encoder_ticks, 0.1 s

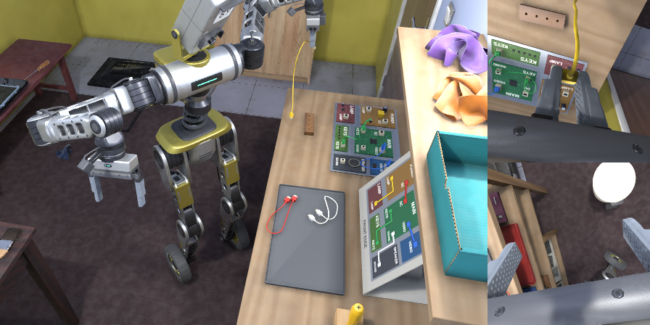R joints 126 80 -97 107 -91 106 -108, 396 -433 340, 27 -16 -95, -73 -68 -9, 110. L joints 84 144 -50 122 115 -112 -148, 75 496 342, 8 4 -100, -73 68 -3, 16. Torso joints 479. Base. Camera 1157 -567 1167, -59 40 -70, 57 82 0
3487,2962,939,3268,1010,3249,821,110,3002,3691,1479,3433,3354,769,365,16,479,0,0,2048

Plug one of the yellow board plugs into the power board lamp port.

3487,2961,939,3268,1010,3248,820,110,2999,3716,1443,3427,3292,808,445,0,479,0,0,2048
